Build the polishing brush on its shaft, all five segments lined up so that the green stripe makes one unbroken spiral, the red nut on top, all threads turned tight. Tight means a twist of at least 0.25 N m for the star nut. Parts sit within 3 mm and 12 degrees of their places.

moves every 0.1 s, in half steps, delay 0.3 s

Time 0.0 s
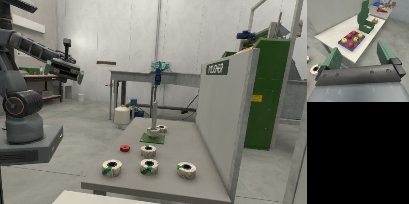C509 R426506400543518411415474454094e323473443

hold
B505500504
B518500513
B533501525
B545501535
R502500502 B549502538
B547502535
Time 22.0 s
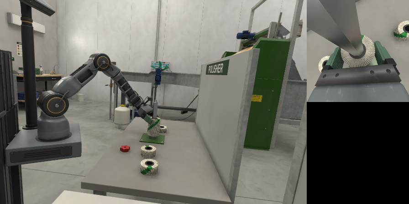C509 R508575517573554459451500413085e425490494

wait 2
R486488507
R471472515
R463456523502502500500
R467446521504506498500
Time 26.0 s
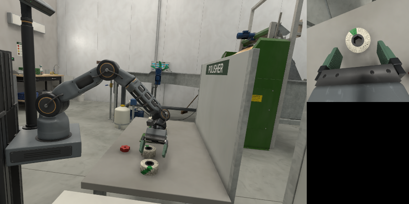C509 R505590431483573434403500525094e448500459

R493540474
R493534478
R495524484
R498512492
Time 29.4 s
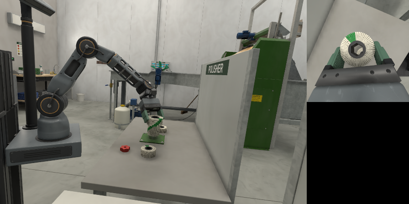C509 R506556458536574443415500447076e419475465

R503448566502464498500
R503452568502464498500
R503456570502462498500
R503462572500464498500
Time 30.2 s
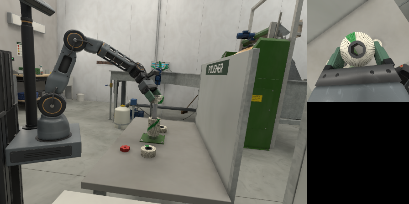C509 R507534487562573471456503410076e404469466

R501504574498464500500
R501512570498468502500
R500514554498476502500
R499512536498482500500
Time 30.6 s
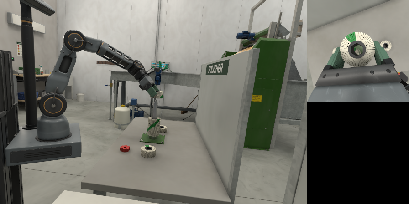C509 R507531504568572489482502402076e403469467

R499506516
R500502504
hold
hold
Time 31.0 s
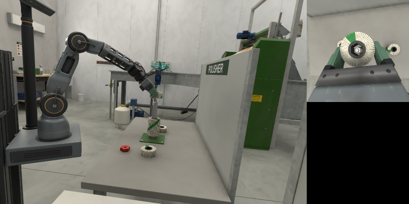C509 R507533516569573501501500400076e405470470

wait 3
R500516502500498500500
R500530504
R500536504
R500534502
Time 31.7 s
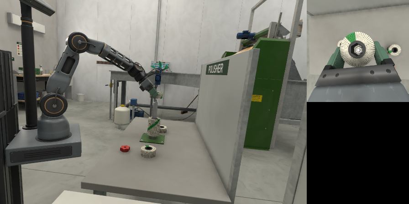C509 R507534516569573502502500400076e405470470

R500538500
R500548500
R500566500
R500582500
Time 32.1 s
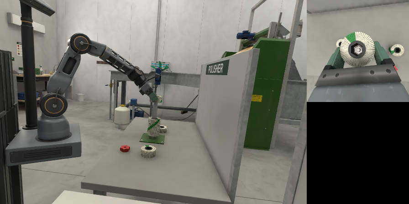C509 R507541517569573502503500400076e408471472

R500580500
R500568500
R500548500
R500534500500500500518
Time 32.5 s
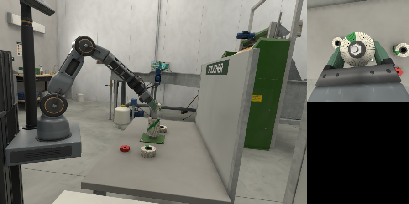C509 R507555517569573502503500400076e412474475

R500516500
R500504500
hold
hold
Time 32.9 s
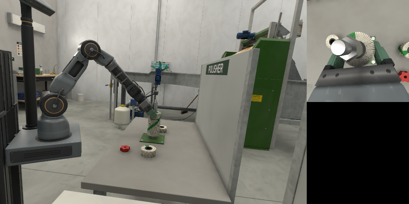C509 R507566517569573502503500400076e417477478

hold
hold
hold
R484486499
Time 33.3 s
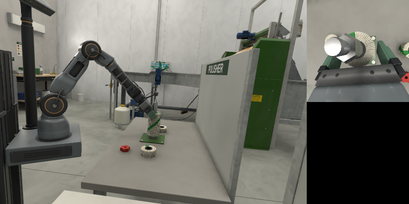C509 R507567517569573502503500400094e417477478

R464472497
R444462494
R435464486
R438492460
R445526432498502502500
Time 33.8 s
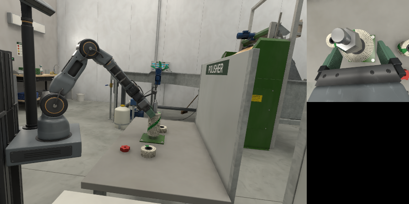C509 R503564517569573502503501400094e414475477

R465548413498506502500
R484554407500508502500
R500556406500512504500
R508556404498516504500
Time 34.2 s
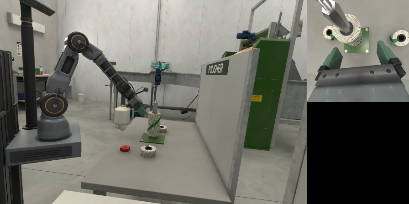C509 R490562508569573502503500400094e404470470

R514556405498516504500
R516556407498516502500
R517556411500516502500
R515552417500514502500
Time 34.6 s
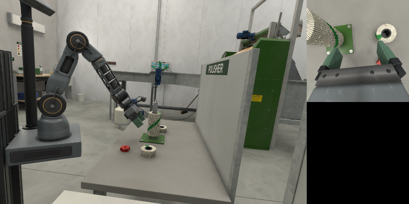C509 R489574488567574496494500400094e408470467

R512542436500510500500
R506528458500506500500
R503512480500504500500
hold
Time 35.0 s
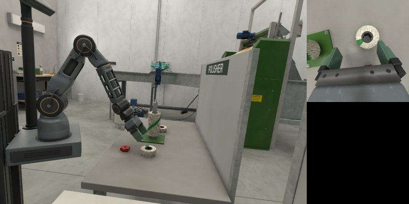C509 R493586468564576488483500401094e419475464

R500500500
hold
hold
hold
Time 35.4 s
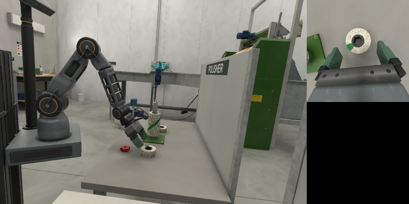C509 R494590463564576487480500402094e423477462

hold
R508516498
R518534493
R526542493
R526540493
R522532495
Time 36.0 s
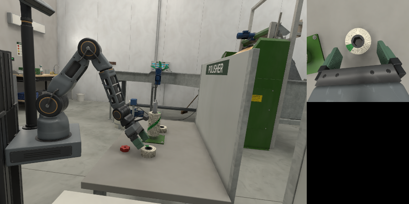C509 R495592462564576487480500402094e424478462

R516524497
R508514498
hold
hold
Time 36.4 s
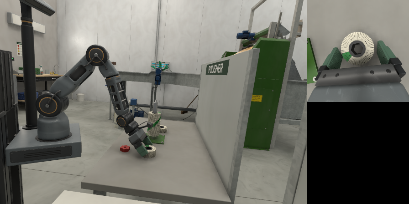C509 R501600461564576487480500402094e433484462

R498498500500500500473
R500500500
hold
hold
hold
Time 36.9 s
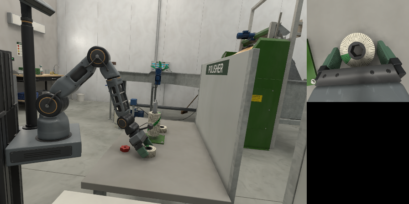C509 R501601461564576487480500402094e435486462

hold
hold
hold
R500476502
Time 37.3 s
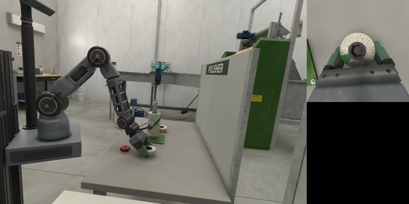C509 R501601461564576487480500402077e435486462

R500450504500500498500
R499428518500506494500
R501414532500512488500
R504408544499514486500
R506408546501514484500
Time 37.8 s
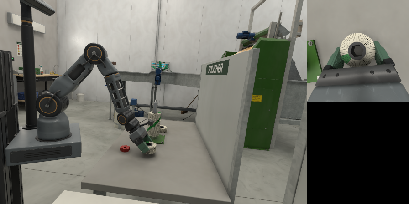C509 R501594461565575486479500402077e431483462

R510408546501514486500
R510408546502514488500
R508408548502514488500
R508410548502514490500
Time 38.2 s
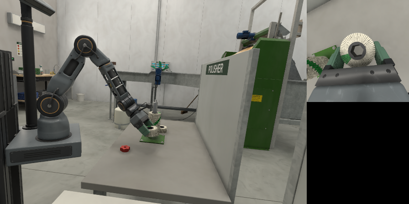C509 R502574471571568479469503405077e418474465

R508412550504514494500
R508412552504514498500
R508416556504514500500
R508422562506514504500
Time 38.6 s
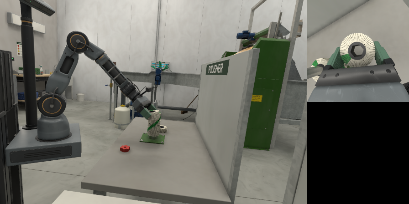C509 R504554481573562473460507409077e408470466

R511434570506516510500
R511448578505518516500
R511476586503518520500
R509502584501514522500
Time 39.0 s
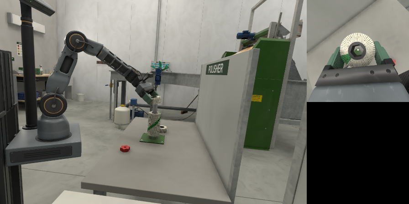C509 R505536494569565467450510414077e404470468

R507514566499510516500
R506516542498506510500
R503510518
hold
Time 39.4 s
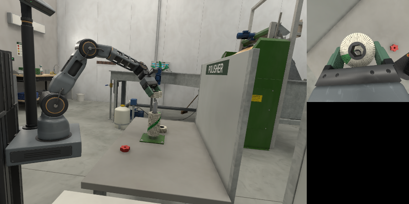C509 R507533512554574460439502421077e413476479

R500500500
hold
hold
R500498500
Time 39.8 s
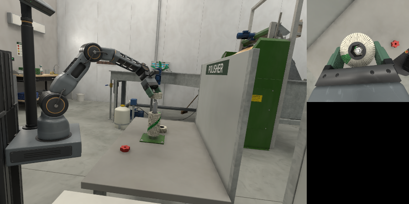C509 R507534516551575459437500422077e417479483

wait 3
R500514502500502500500
R502530506
R502536506
R500532502
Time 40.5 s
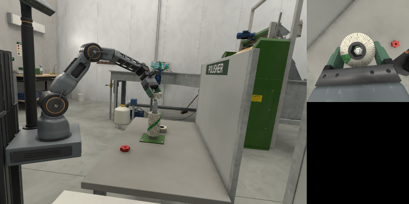C509 R507535516551575459437500422077e417479483

R500538498
R500548500
R500558500
R500562500
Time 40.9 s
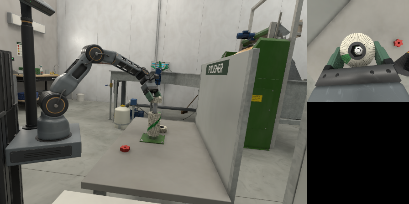C509 R507542517551575458437500423077e419481485

R500552500
R500534500502500500517
R500516500
R500504498500500500500
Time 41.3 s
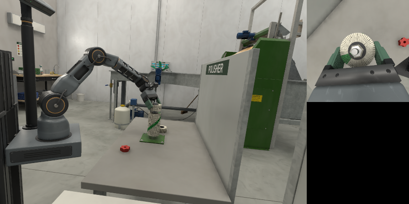C509 R507555517551575458437500423077e421483487

hold
hold
hold
hold
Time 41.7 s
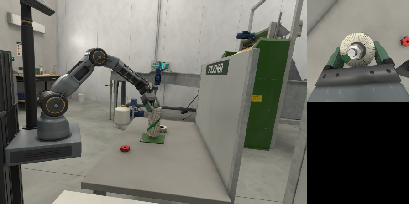C509 R507558517551575459437500423080e422485488

hold
R488486510
R475472523
R461462534
R458464542500496500500
